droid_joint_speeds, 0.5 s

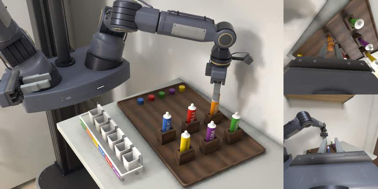R joints 1 28 -44 118 83 107 27, 418 -213 318, 42 90 15, 91 -42 0, 26. L joints -27 75 -92 78 63 80 170, 545 330 137, 0 0 -100, 66 -75 0, 25. Torso joints 580. Base. Camera 1215 -418 782, -70 45 -55, 55 83 -2

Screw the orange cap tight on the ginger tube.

[0.00, 0.00, 0.00, 0.00, 0.00, 0.00, 0.00, 0.77, 0.00, -0.10, 0.13, 0.00, -0.14, -0.09, -1.19, 0.80, 0.001, 0.000, 0.000, 0.000]
